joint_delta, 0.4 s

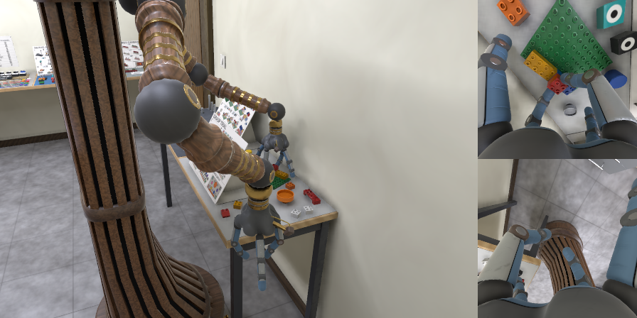R joints 105 76 -147 120 41 -54 -122, 256 -480 119, 0 0 -100, -95 33 0, 41, tips 0 -31 179, 146 0 157, 0 30 179, -145 0 159. L joints 37 41 -95 74 42 -75 66, 635 124 47, 1 1 -100, -94 -35 -1, 24, tips 0 21 177, 116 0 177, -2 -22 177, -115 0 177. Torso joints 613. Base. Camera -112 -1227 864, 34 82 -45, 92 -38 0

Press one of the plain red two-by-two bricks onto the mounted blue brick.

R498499502500502498501501t500499500i500500500m501500500r498500499 L491494504476499515492485t500470480i500500500m501541470r499500500 B500500500
